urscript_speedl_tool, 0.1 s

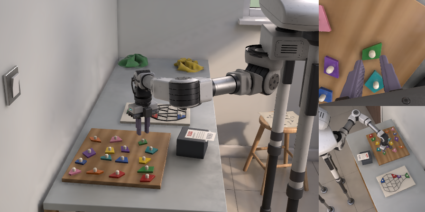R -55 779 1624, 0 100 0, 84 0 55, 26. Base. Camera 851, 1 38 92, 100 -2 0

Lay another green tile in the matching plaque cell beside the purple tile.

speedl(in_tool([-0.002, -0.001, 0.074, 0.00, 0.00, 0.00]), a=5)
rq_move(195)
set_base([0.000, 0.000, 0.00])
